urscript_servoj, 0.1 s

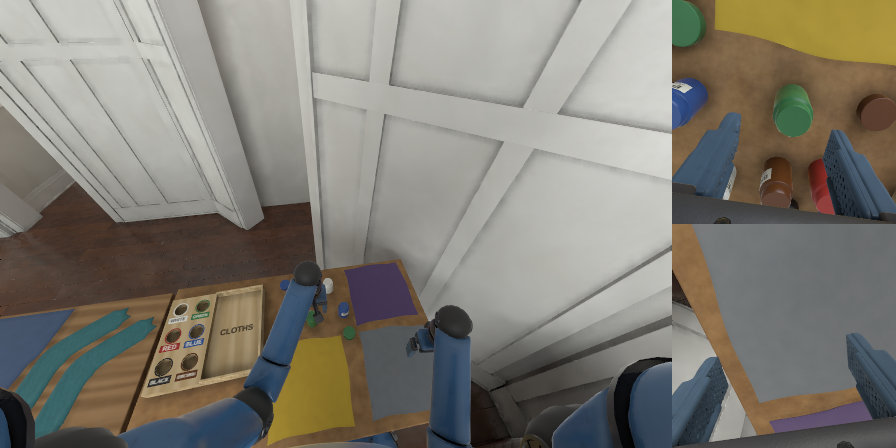R joints 17 -14 128 0 -113 -16, 335 -287 114, 0 0 -100, 0 100 0, 94. L joints -22 11 101 0 -111 29, 476 63 116, 0 0 -100, -12 99 0, 66. Torso joints 725. Base. Camera 132 -3 875, 71 -3 -71, -4 -100 0
servoj([0.2884, -0.2524, 2.2286, 0.0037, -1.9641, -0.2873]) # right
rq_move(0) # right
servoj([-0.3806, 0.1851, 1.7706, -0.0079, -1.9427, 0.5020]) # left
rq_move(76) # left
set_torso([0.725])
set_base([0.000, 0.000, 0.0000])

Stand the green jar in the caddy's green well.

servoj([-0.3665, 0.1789, 1.7381, -0.0074, -1.9046, 0.4885]) # left
rq_move(92) # left
